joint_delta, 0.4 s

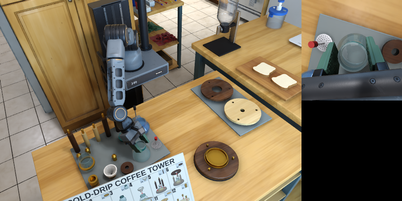R joints 32 50 86 54 38 77, 599 -223 955, 50 27 -82, 48 -88 0, 49. Torso joints 592. Base. Camera 1201 -455 1837, -65 32 -69, 50 86 -7

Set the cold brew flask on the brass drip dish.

R491447506455524566490 B500500500
